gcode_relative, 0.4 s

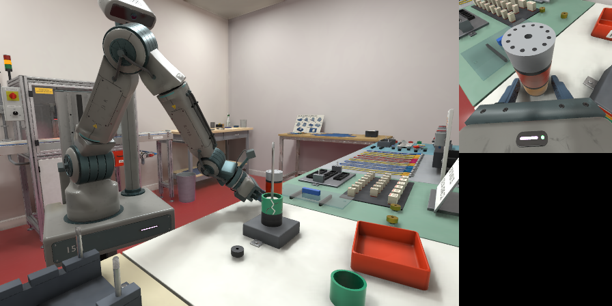R 394 440 19, 43 70 -57, 85 -52 1, 66. Camera 903 -82 286, -80 57 -16, 58 81 -1

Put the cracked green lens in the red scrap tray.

G91 G1 X-5.6 Y-9.3 Z2.8 A0.0 B0.0 C0.0 S65.7
